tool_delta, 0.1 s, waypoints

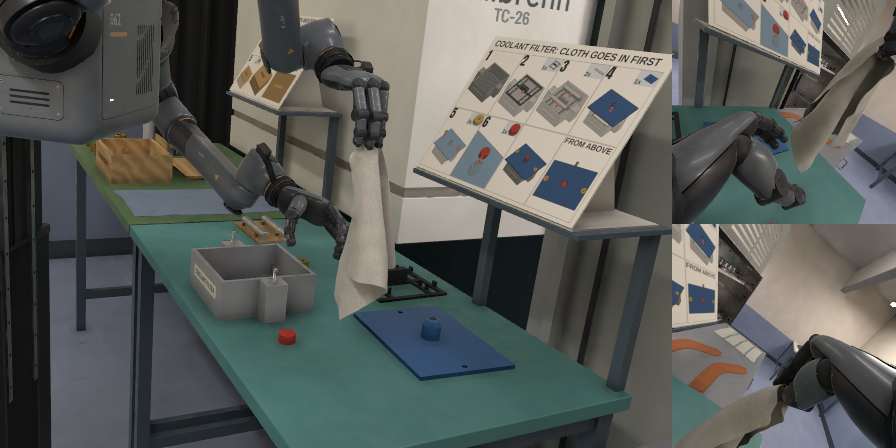R 75 172 1093, 21 90 -37, 43 -43 -79, 0, tips 13 38 124, 24 49 124, 6 51 126, -13 48 120. L 2 382 1211, 10 51 -86, -99 1 -11, 69, tips 17 -4 124, 27 -89 125, 6 -89 125, -16 -89 121. Base. Camera 1366, 3 28 96, 99 -10 0

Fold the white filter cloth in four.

R500501500500501498501t509536482i498479489m500487493r500501500 L483490540514497491493t500491500i500505500m500502500r500501500 B500500500
